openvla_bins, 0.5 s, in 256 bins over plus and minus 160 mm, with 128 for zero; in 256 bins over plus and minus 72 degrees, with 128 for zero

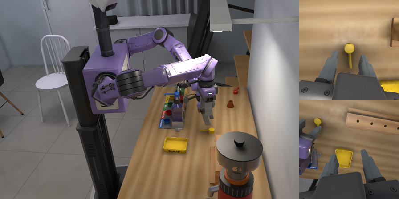R 244 44 1203, 9 85 51, 15 50 -85, 50. L 300 103 1398, 31 86 40, -41 50 -76, 45. Base. Camera 905, -10 -85 -51

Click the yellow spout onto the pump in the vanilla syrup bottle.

128 128 128 128 128 128 136 129 130 128 128 128 128 123 128 128 128
